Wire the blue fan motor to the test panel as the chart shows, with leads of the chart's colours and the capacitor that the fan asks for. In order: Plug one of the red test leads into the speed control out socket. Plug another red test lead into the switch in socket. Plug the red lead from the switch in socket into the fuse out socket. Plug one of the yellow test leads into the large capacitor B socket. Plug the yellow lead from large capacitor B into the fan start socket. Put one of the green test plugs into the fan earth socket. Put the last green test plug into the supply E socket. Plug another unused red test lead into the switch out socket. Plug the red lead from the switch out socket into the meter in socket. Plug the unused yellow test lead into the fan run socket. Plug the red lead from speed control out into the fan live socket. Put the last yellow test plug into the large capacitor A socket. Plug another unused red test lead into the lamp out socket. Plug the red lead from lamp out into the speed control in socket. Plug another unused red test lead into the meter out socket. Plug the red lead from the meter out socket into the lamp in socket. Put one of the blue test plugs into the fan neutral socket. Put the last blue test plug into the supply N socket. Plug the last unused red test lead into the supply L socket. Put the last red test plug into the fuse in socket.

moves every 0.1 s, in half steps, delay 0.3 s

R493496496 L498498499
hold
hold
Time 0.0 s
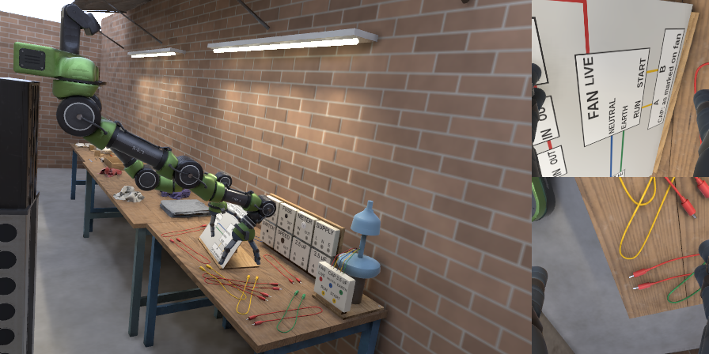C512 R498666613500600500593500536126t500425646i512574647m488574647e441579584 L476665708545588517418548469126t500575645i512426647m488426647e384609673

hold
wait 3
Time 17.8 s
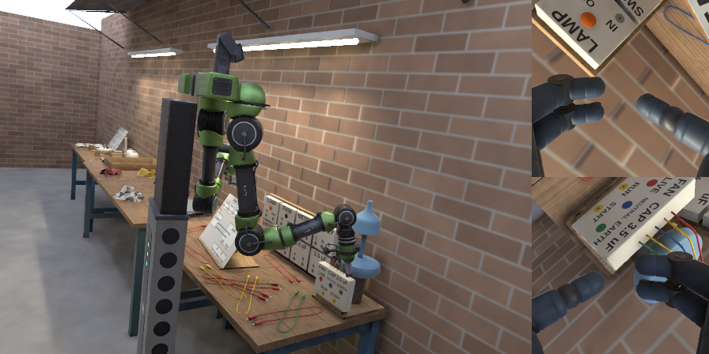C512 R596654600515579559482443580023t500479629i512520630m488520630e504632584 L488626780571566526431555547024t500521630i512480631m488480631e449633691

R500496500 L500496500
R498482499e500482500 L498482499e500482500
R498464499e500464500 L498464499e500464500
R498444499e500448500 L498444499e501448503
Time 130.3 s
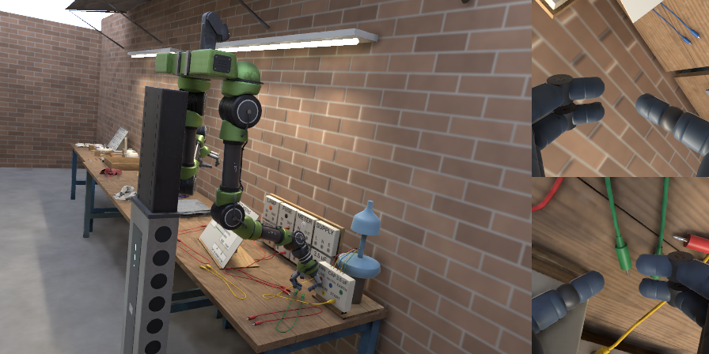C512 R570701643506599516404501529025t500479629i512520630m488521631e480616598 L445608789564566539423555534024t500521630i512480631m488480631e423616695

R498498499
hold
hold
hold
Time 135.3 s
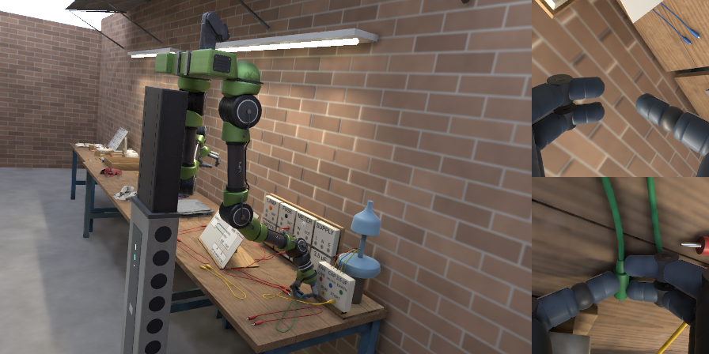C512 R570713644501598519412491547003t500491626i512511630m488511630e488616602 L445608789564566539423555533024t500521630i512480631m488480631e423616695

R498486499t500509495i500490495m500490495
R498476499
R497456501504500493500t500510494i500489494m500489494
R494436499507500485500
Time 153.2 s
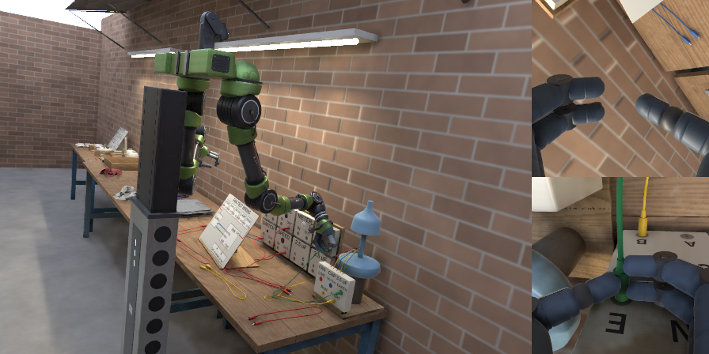C512 R591668670518598491442518580002t500492625i512510630m488511630e511606628 L445608789564566539424555534024t500521630i512480631m488480631e423616695

Rt500487505i500511501m500510501
Rm500507501
R490494494t500497501i500502501m500502501
R483490489
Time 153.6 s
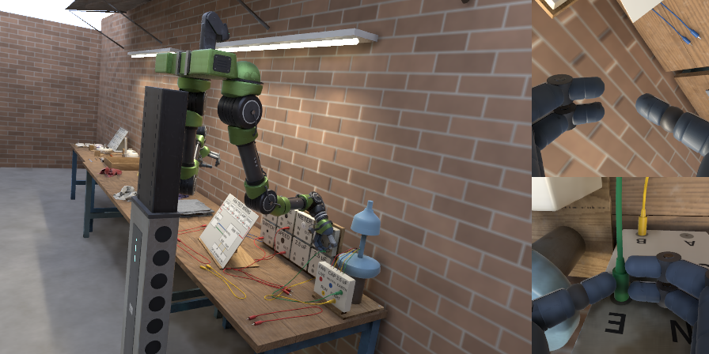C512 R591668670519598491442518580016t500483628i512516630m488516630e510606628 L446608789564566539423555533024t500521630i512480631m488480631e423616695

R477484488t500501500i500499500
R475480487
R482482491
R490490494
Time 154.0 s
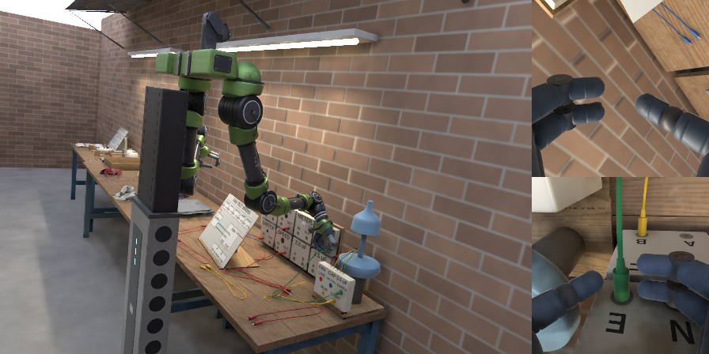C512 R590667669519598492443518580025t500478630i512521631m488520631e509607626 L445608789564566539423555533024t500521630i512480631m488480631e423616695

hold
hold
hold
hold
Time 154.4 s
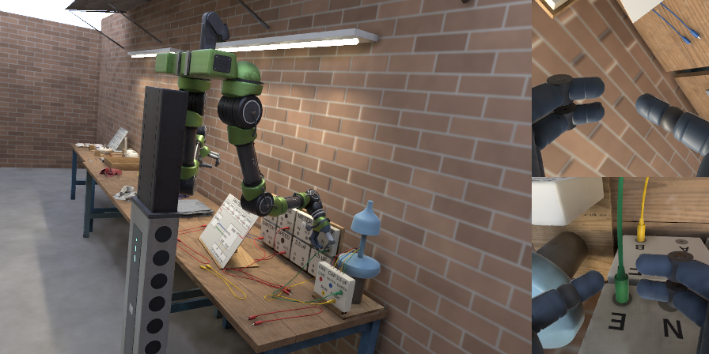C512 R587665668518598491443518580024t500479630i512520631m488520631e507608625 L445608789564566539423555533024t500521630i512480631m488480631e423616695

hold
R498496496
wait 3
R493486496506500494500
R485474493512502488500
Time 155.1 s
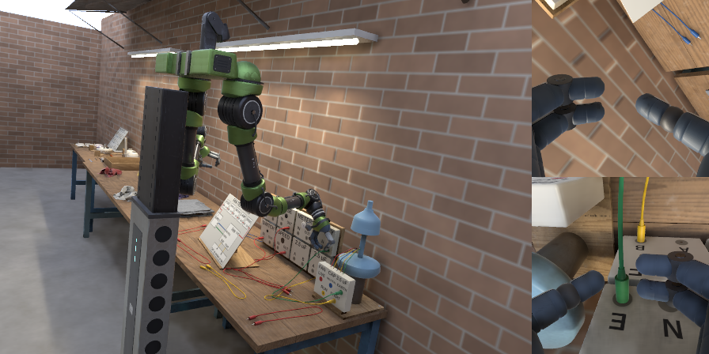C512 R587665668518598491443518580024t500479630i512520631m488520631e506608625 L445608789564566539423555533024t500521630i512480631m488480631e423616695

R470458484522506483500
R454452472531512479500
R437454449539522479500
R424466425545534481500
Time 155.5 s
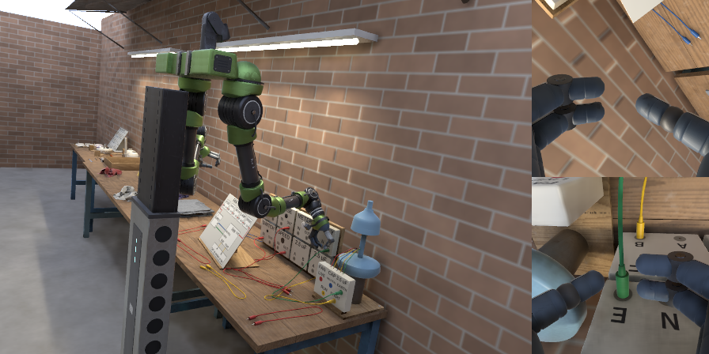C512 R585662667523597497444516581024t500479630i512520631m488520631e503611621 L445608789564566539423555533024t500521630i512480631m488480631e423616695

R415486398546550486500
R410508379545560492500
R412528368538568500500
R416544366532572506500
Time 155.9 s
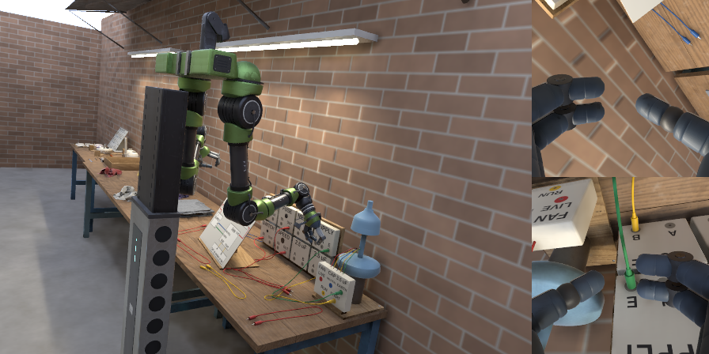C512 R574655658535593514460501592024t500479630i512520631m488520631e487615605 L445608789564566539423555533024t500521630i512480631m488480631e423616695

R419554365524574508500
R423558370518574509500
R433552388511566509500
R448542414506552509500
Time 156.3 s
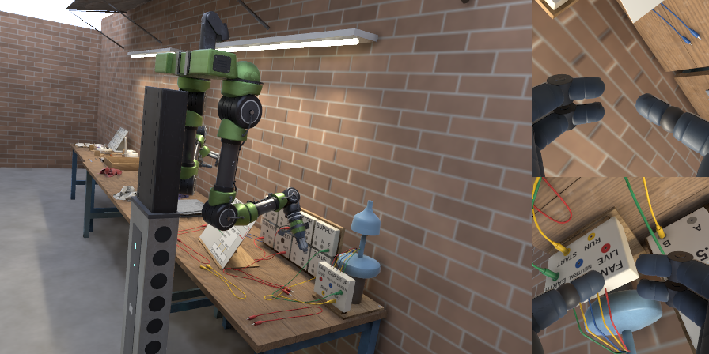C512 R561661636541589518498481598024t500479630i512520631m488520631e470615590 L445608789564566539423555534024t500521630i512480631m488480631e423616695

R467526447503532507500
hold
R495504490
hold
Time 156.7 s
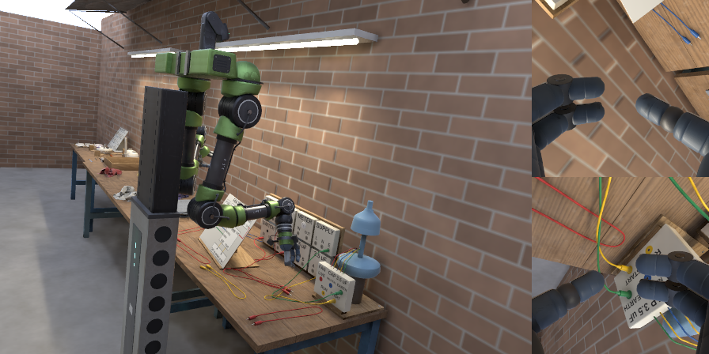C512 R551669620541591509531476592024t500479630i512520631m488520631e461613585 L445608789564566539423555534024t500521630i512480631m488480631e423616695

hold
hold
B502503500
B508512500
B516525500
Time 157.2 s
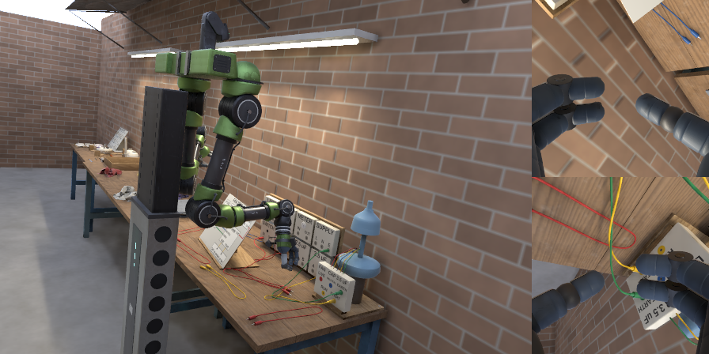C512 R550670619541591509533477592024t500479630i512520631m488520631e460613585 L445608789564566539423555533024t500521630i512480631m488480631e423616695

B524537500
B530545500
B533549500
B533550500
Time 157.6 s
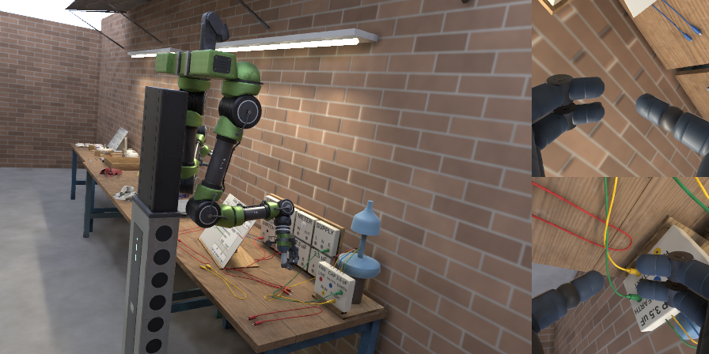C512 R551670625541591509533476591024t500479630i512520631m488520631e460613596 L445607794564566539423555534024t500521630i512480631m488480631e423616705

B530546499
B524537499
B517525500
B508512500
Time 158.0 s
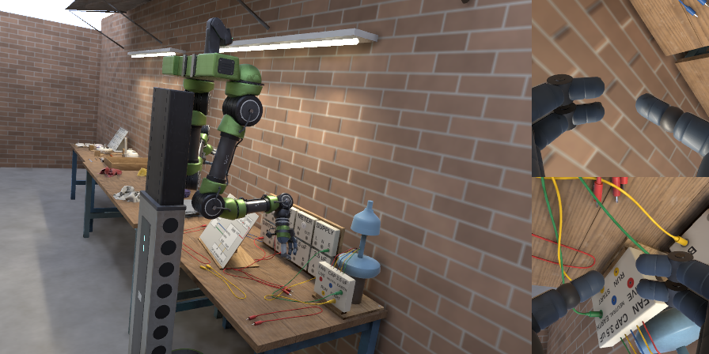C512 R552669653541591508533477592024t500479630i512520631m488520631e461613620 L446609823564566539423555533024t500521630i512480631m488480631e424616730

hold
hold
hold
hold
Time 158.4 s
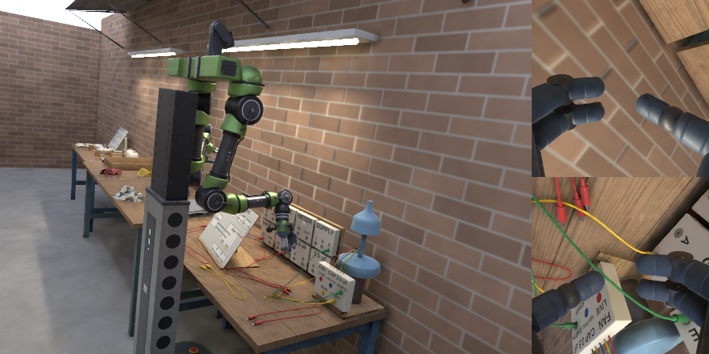C512 R552669663541591508533477592024t500479630i512520631m488520631e461613629 L447609834564566538423555533024t500521630i512480631m488480631e424616738

hold
hold
hold
hold
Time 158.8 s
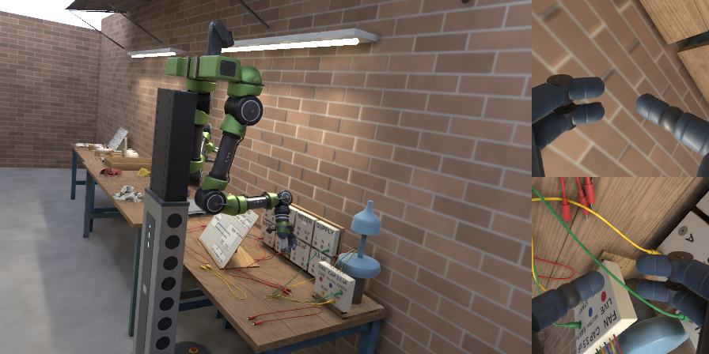C512 R552670661541591509533477592024t500479630i512520631m488520631e461613628 L447608831564566539423555534024t500521630i512480631m488480631e424616738

hold
hold
hold
hold
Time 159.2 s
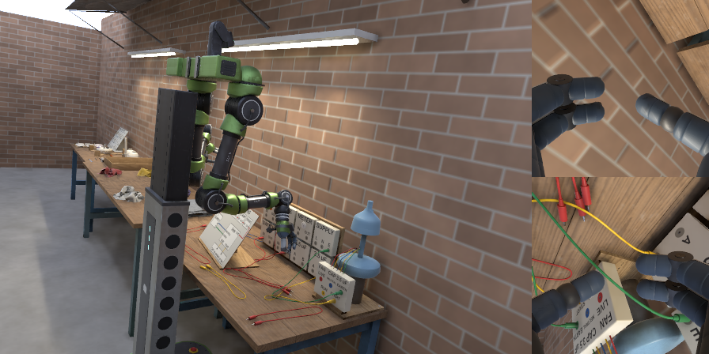C512 R552669662541591508533477592024t500479630i512520631m488520631e461613628 L447608833564566539423555534024t500521630i512480631m488480631e424616738

R496524495497504505500
R490554489494508513500
R488588488494520522500
R487610490492532528500
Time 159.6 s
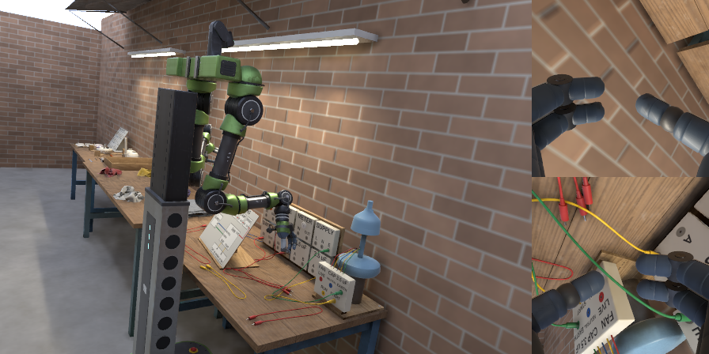C512 R552670662541591508533477592024t500479630i512520631m488520631e461613629 L447608832564566539423555534024t500521630i512480631m488480631e424616738

R490614496490542531500
R494604501488546530500
R496580502489540526500
R496558502490528520500
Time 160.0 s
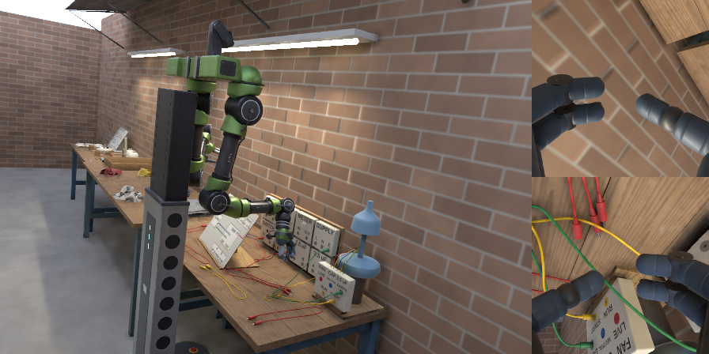C512 R550684660530595500546485588024t500479630i512520631m488520631e469615634 L447608832564566539423555534024t500521630i512480631m488480631e424616738

R496532500494516513500
hold
R497504498
hold
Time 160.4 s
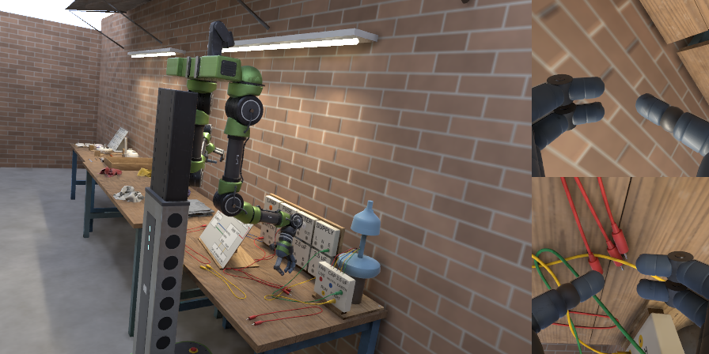C512 R549697661515598489565498576024t500479630i512520631m488520631e481616640 L447608832564566539423555534024t500521630i512480631m488480631e424616738

hold
hold
hold
hold
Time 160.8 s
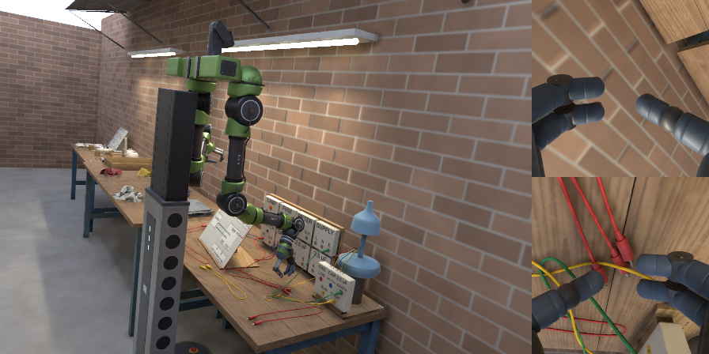C512 R549699661513598489566500575024t500479630i512520631m488520631e481616641 L447608832564566539423555534024t500521630i512480631m488480631e424616738

R498500499
hold
hold
R502508501500490500500t500502499i500498499m500498499
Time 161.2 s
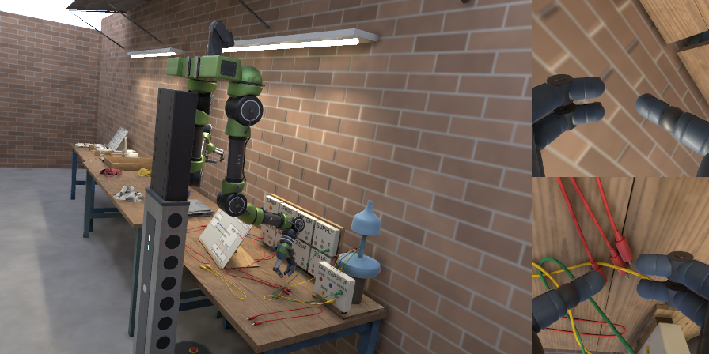C512 R549699661513598489566500575024t500479630i512520631m488520631e481616641 L447608832564566539423555534024t500521630i512480631m488480631e424616738

R503516502500480500500t500508496i500494497m500494497
R505524503500470500500t500503498i500498499m500498499
R507526504500468500500t500507496i500494498m500494498
R506526506500466500500t500500501i500500501m500500501
R507526504500470500500t500505499i500497499m500496499
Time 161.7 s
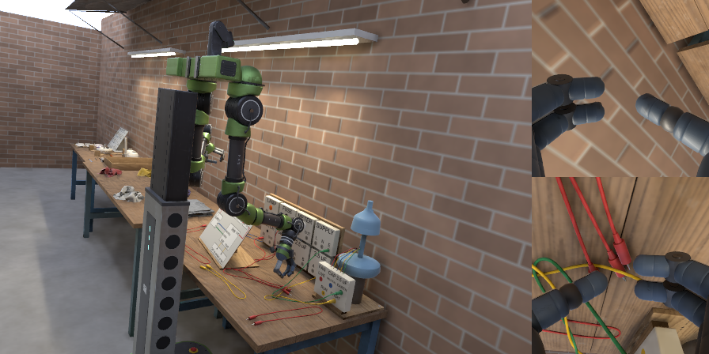C512 R549701661514598490559500580016t500484627i512517629m488516629e482616641 L447608832564566539423555534024t500521630i512480631m488480631e424616738

R503526502500478500500t500497503i500502502m500502502
R500526500
R498524499t500496502
R498522499t500498501
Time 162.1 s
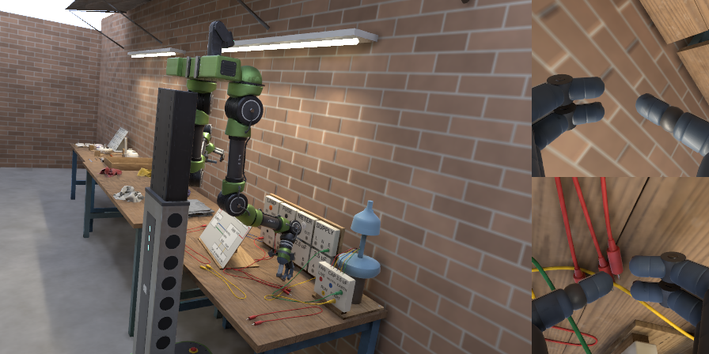C512 R551705662515599492545500589011t500486627i512515629m488514629e482616641 L447608832564566539423555534024t500521630i512480631m488480631e424616738

R498518499
R500512500
R502510504
R505508510
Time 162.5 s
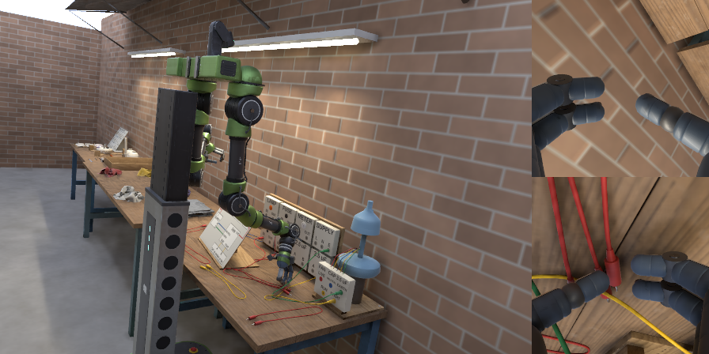C512 R551709662516598492543500590017t500483629i512517631m488516631e484616642 L447608832564566539423555534024t500521630i512480631m488480631e424616738

R508510514
R507510516
R507508516
R507506519
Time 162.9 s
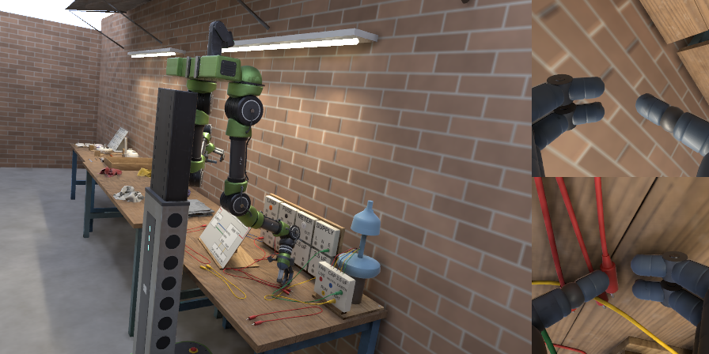C512 R551711664515598492543500590017t500482629i512517631m488516631e486616643 L447608832564566539423555534024t500521630i512480631m488480631e424616738

R507504519
R507504519
R506504513
hold
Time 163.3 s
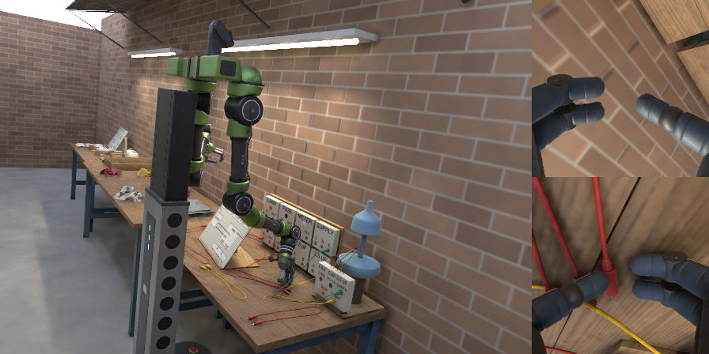C512 R553712667516598492543500590017t500482629i512517631m488516631e488616645 L447608832564566539423555534024t500521630i512480631m488480631e424616738

R500504500t500500502
hold
R498508496
R499512497
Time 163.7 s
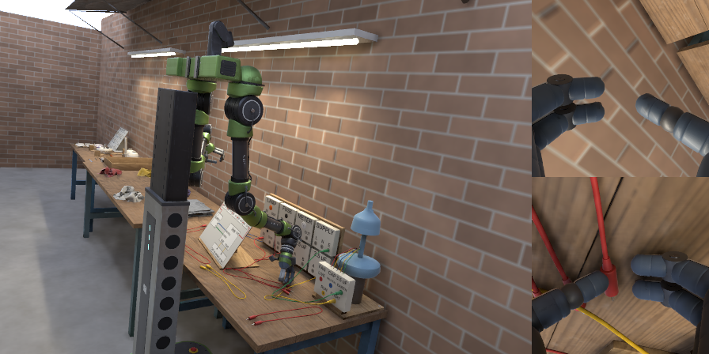C512 R553712668515598492543501590017t500482629i512517631m488516631e490616646 L447608832564566539423555534024t500521630i512480631m488480631e424616738

hold
Rt500498502
hold
hold
